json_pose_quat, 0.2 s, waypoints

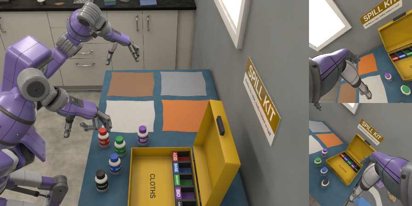R 358 -354 1218, 0 0 -100, 100 0 0, 96, tips 15 -12 123, 24 105 124, 6 106 125, -10 39 71. L 534 24 1213, 0 0 -100, -100 0 0, 96, tips 15 12 123, 21 -106 124, 4 -106 125, -13 -107 122. Base. Camera 377 -1040 1838, 21 76 -62, 96 -27 0
{"right": {"position": [0.358, -0.354, 1.218], "rotation": [0.000, 0.707, 0.707, 0.000], "gripper": 0.096, "thumb": [0.015, -0.012, 0.123], "index": [0.024, 0.105, 0.124], "middle": [0.006, 0.106, 0.125], "ring": [-0.010, 0.039, 0.071]}, "left": {"position": [0.534, 0.024, 1.213], "rotation": [0.000, 0.707, -0.707, 0.000], "gripper": 0.096, "thumb": [0.015, 0.012, 0.123], "index": [0.021, -0.106, 0.124], "middle": [0.004, -0.106, 0.125], "ring": [-0.013, -0.107, 0.122]}, "base": [0.000, 0.000, 0.000]}

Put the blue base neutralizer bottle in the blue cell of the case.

{"right": {"position": [0.358, -0.355, 1.217], "middle": [0.005, 0.106, 0.125], "ring": [-0.010, 0.040, 0.066]}}
